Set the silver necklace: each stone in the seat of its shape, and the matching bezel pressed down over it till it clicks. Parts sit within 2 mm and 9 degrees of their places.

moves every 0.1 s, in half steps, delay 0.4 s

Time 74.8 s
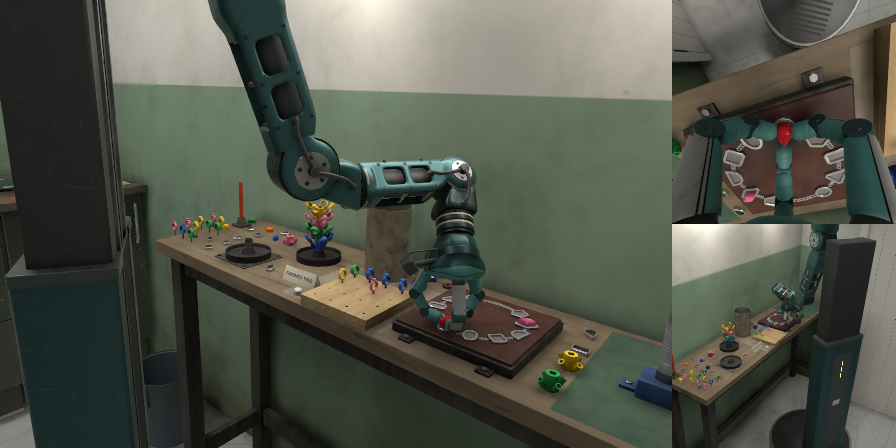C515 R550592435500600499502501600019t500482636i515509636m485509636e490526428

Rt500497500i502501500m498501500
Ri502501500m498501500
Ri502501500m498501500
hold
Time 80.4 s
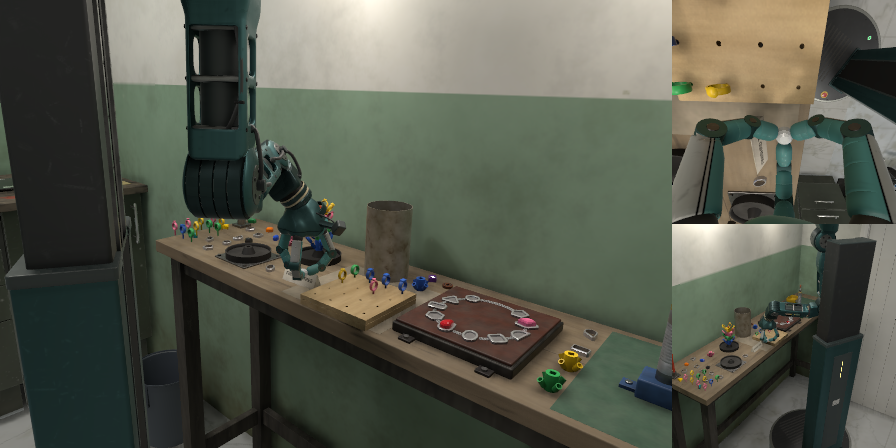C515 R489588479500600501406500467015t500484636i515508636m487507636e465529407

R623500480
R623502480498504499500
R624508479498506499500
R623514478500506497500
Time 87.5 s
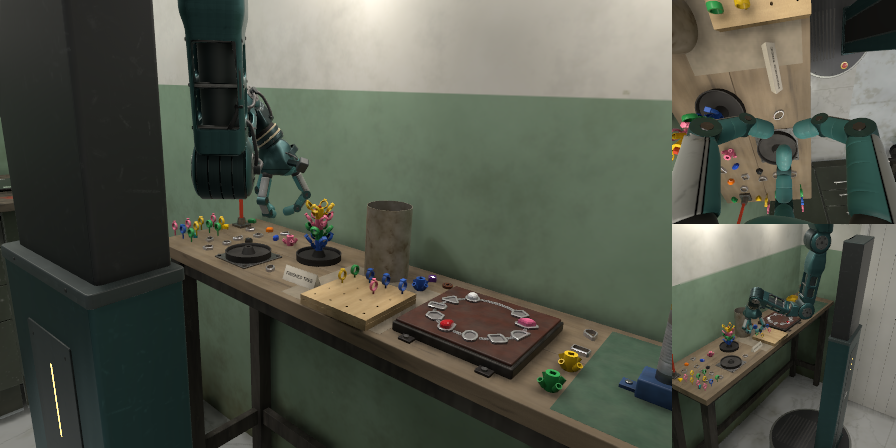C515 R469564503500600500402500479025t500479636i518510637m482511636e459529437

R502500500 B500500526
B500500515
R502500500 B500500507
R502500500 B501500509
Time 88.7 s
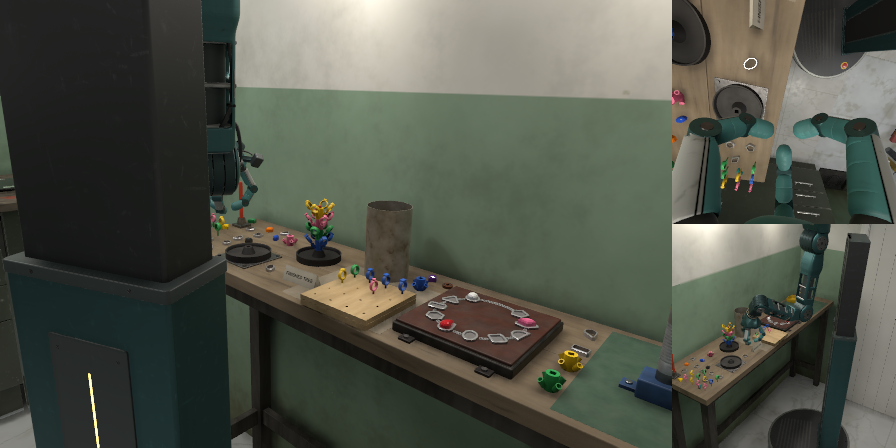C515 R441564508500600500414500449025t500479636i518510637m482511636e452529442

B515501574
B514501571
B513501566
B511501559
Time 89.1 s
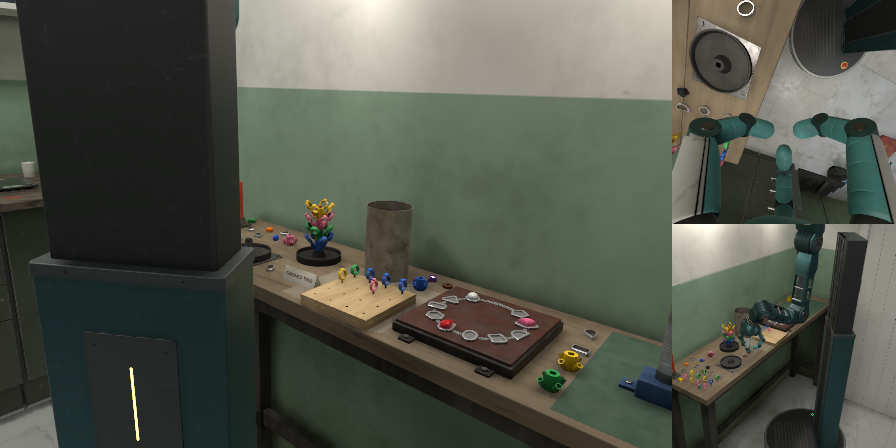C515 R423564510500600500427500432025t500479636i518510637m482511636e448529448

B509501550
B508501540
B506501528
R502500501 B503501515
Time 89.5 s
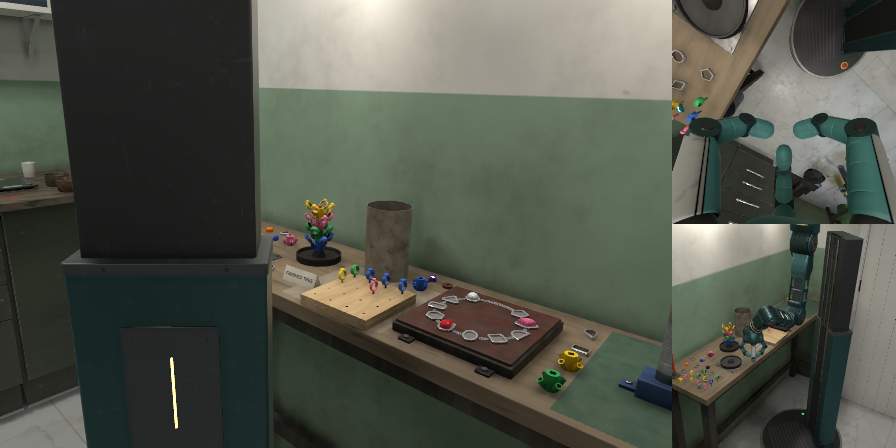C515 R405564509500600500443500418025t500479636i518510637m482511636e442529453

R503500502 B503501503
B511500492
B525500481
B539499470
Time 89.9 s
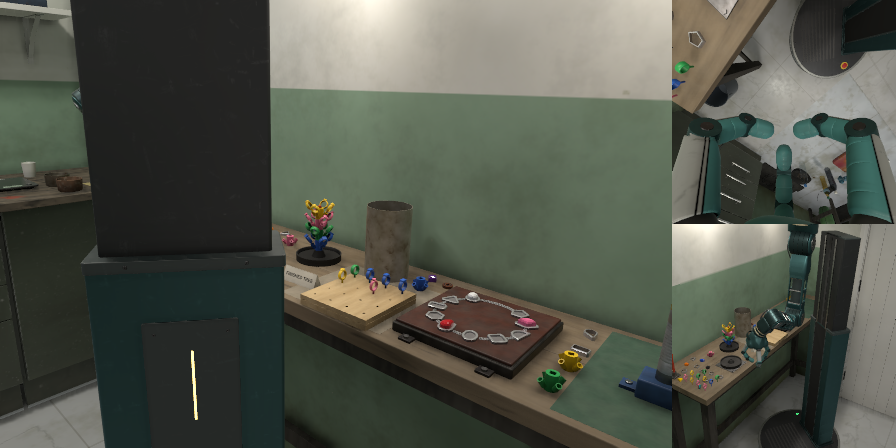C515 R396564506501600500452500412025t500479636i518510637m482511636e438529455

B549499461
B556498456
R501502507 B560498454
B560497454
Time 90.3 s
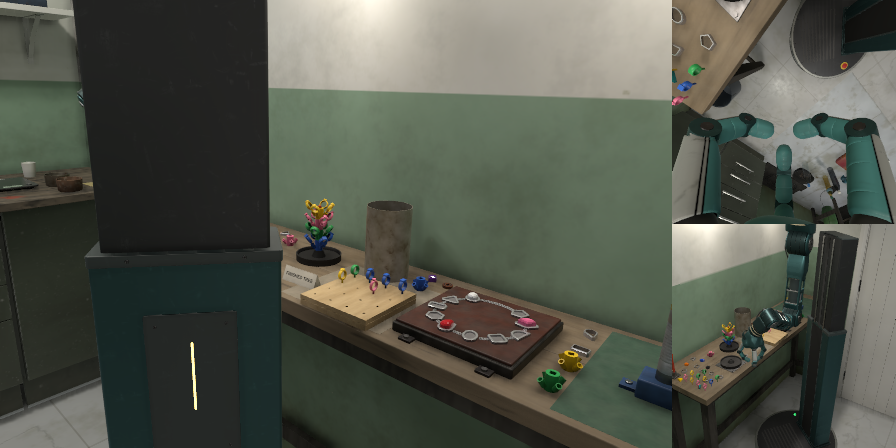C515 R397564514500600501450501413025t500479636i518510637m482511636e438529461

B556497457
B549498463
B539498472
B526499480
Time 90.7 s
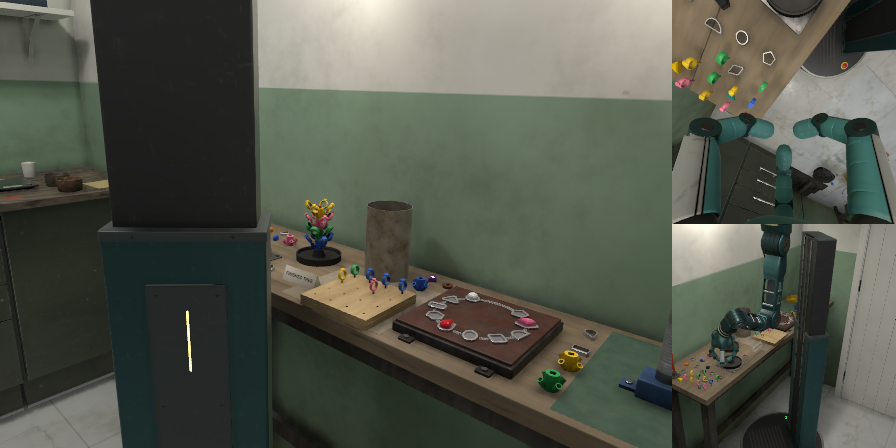C515 R404565546500600500440500420025t500479636i518510637m482511636e438529485

B512499492
R499496489502500501500
hold
hold
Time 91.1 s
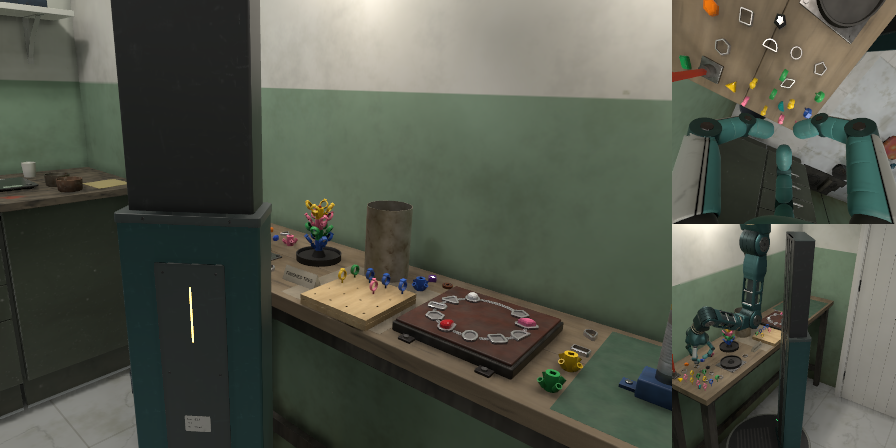C515 R413565570500600499431500427025t500479636i518510637m482511636e441529508

hold
hold
hold
hold
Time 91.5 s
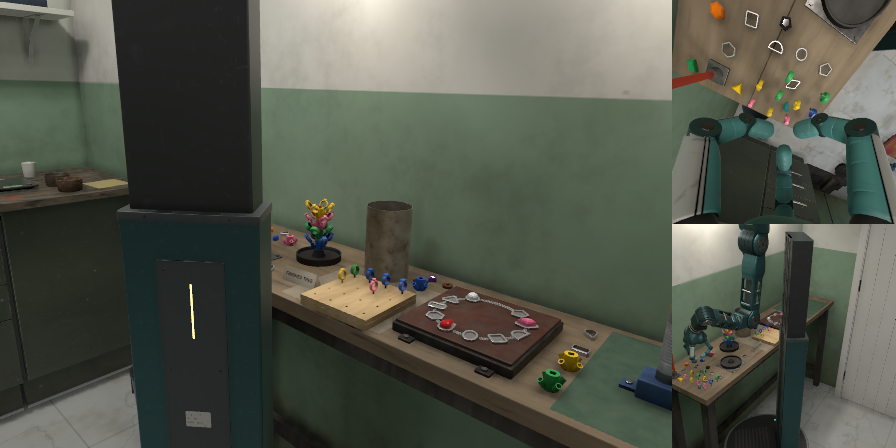C515 R414564570500600500431500428025t500479636i518510637m482511636e441529511

hold
hold
R500508500e500508500
R499524502e500524500
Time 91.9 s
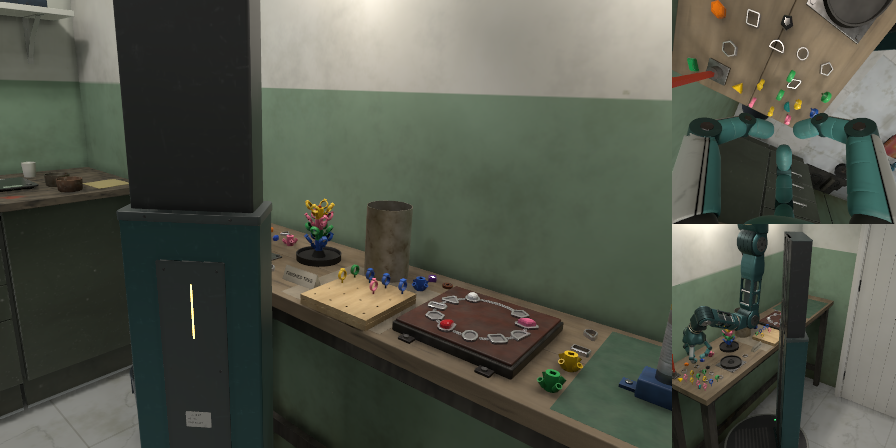C515 R414564571500600500431500428025t500479636i518510637m482511636e441529510

R499538502e500538500
R500544500e500542500
R500542500e500542500
R501530498e500536500
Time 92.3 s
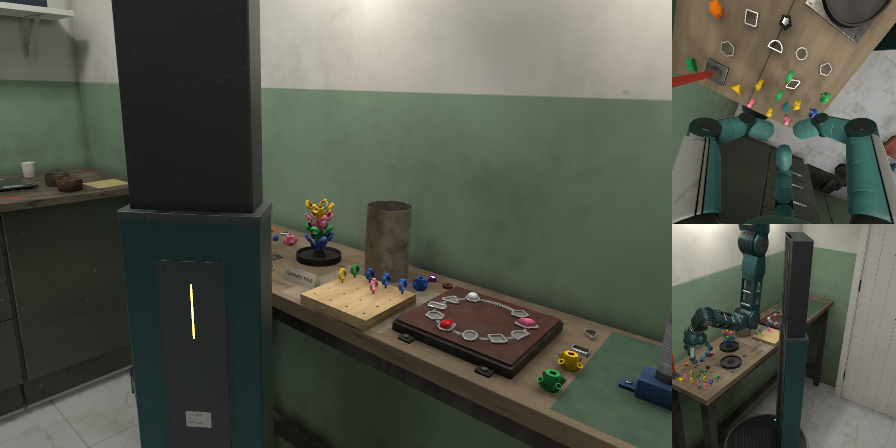C515 R414566571500600500431500428025t500479636i518510637m482511636e441530510

R500512500
hold
hold
hold
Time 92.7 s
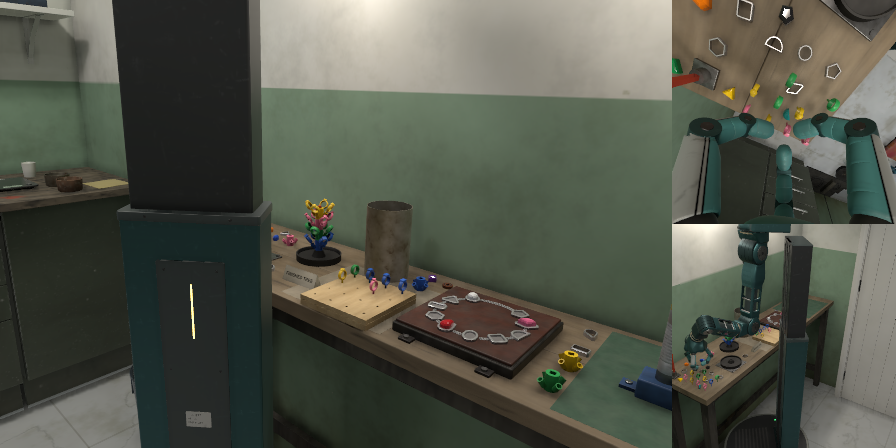C515 R414575571500600500431500428025t500479636i518510637m482511636e441538510

hold
E499500
E485500
E459500
E426500
E395500
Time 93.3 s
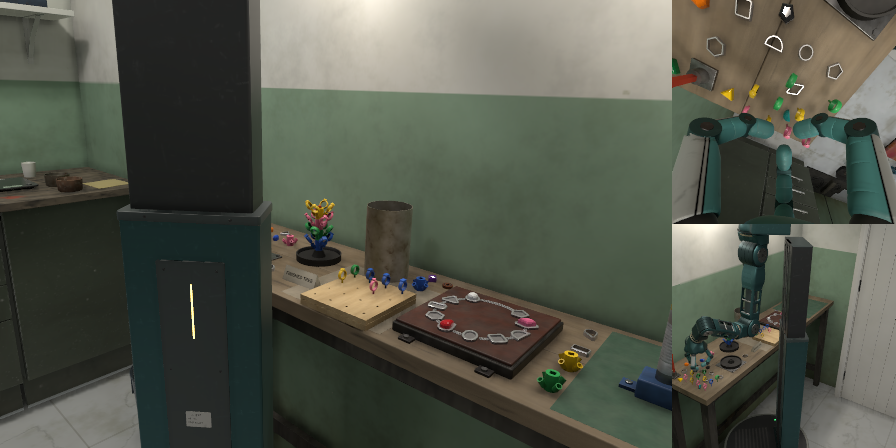C515 R414576571500600500431500428025t500479636i518510637m482511636e441541511

E370500
E355500
E351500
E359500
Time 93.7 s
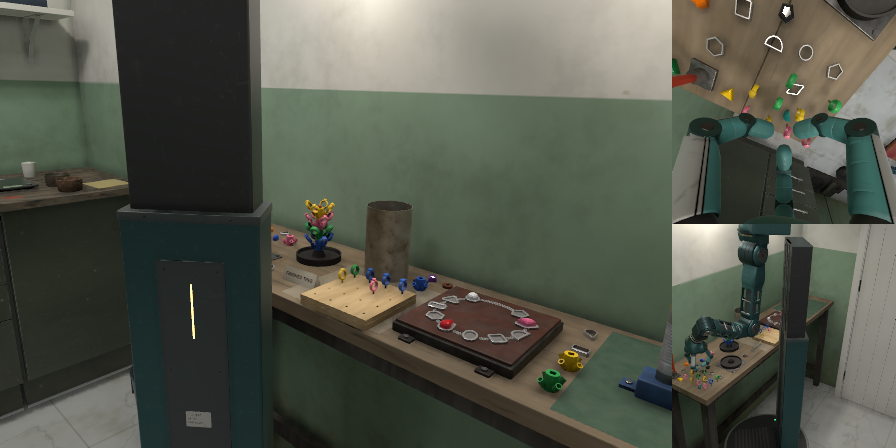C515 R414576571500600500431500428025t500479636i518510637m482511636e441541511

E379500
E407500
E442500
hold
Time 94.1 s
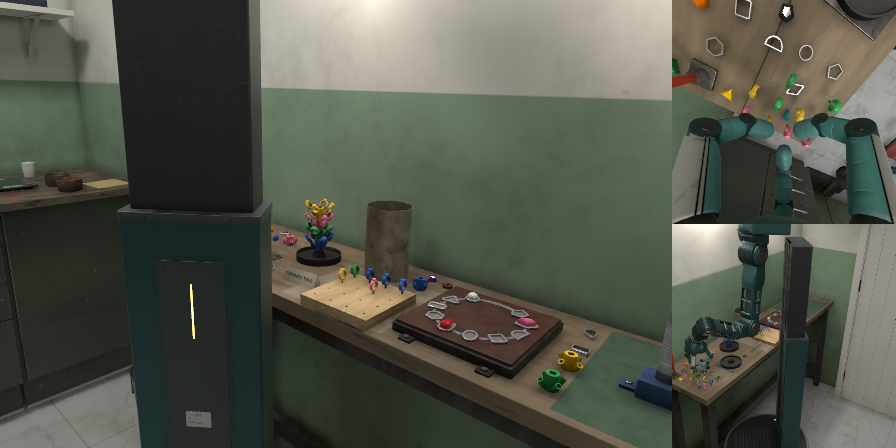C515 R414576571500600500431500428025t500479636i518510637m482511636e441541511

hold
hold
hold
hold
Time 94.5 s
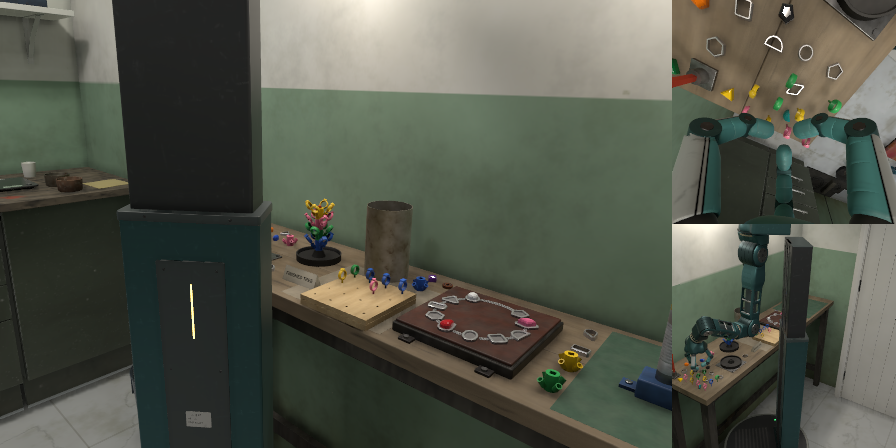C515 R414576571500600500431500428025t500479636i518510637m482511636e441541511

hold
R515506503500510500500t500501500m501499500
R534512507500522500500
R564522514500538500500
R589530520500556500500t500501500
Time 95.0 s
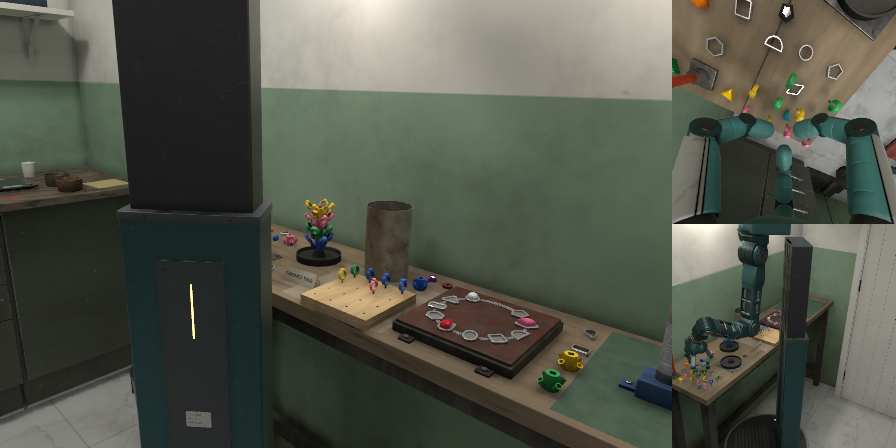C515 R414576571500600500431500428025t500479636i518510637m482511636e441541511

R608536524502568501500
R614538531502574501500
R610540543500578500500
R598540552501574498500
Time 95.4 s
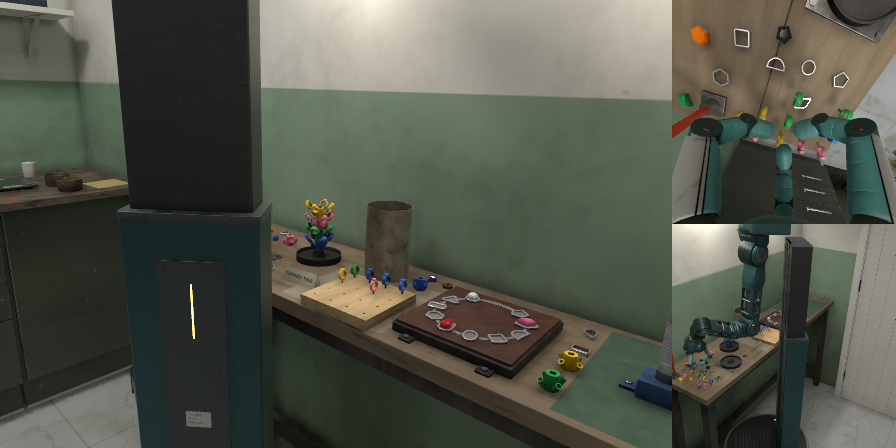C515 R424579573500600500417500444024t500480636i518510637m483510636e443541510

R573534553500560497500
R545524547498544496500
R522512531500524497500
R508504513501510498500
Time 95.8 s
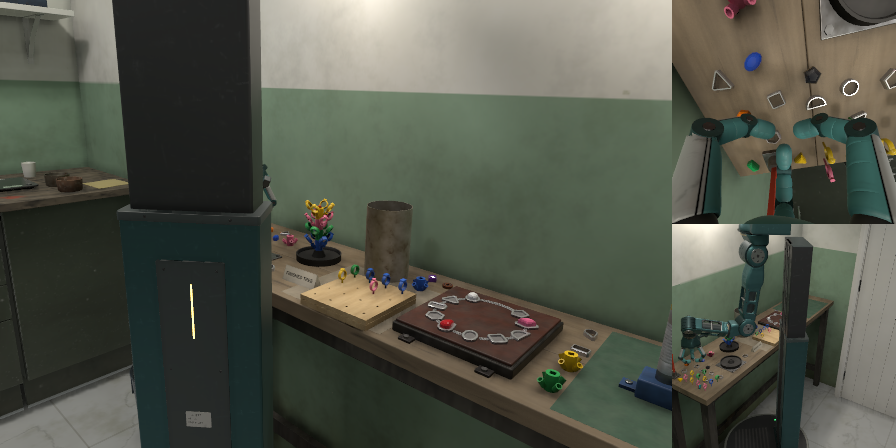C515 R448588581498600500400498497024t500480636i518510637m483510636e444540515

hold
R500500500
hold
hold
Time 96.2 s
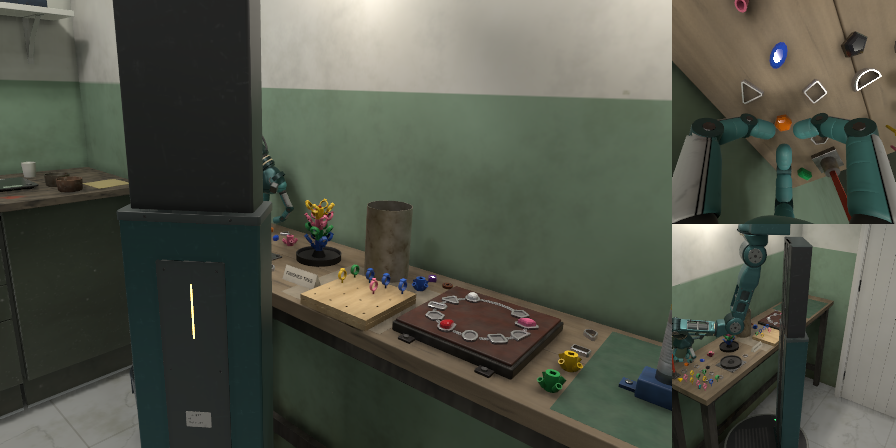C515 R457593589500600500403500525024t500480636i518510637m483510636e445538527

hold
hold
R499512502500494500500t500498500i501501500m498501500
R498524503500490500500
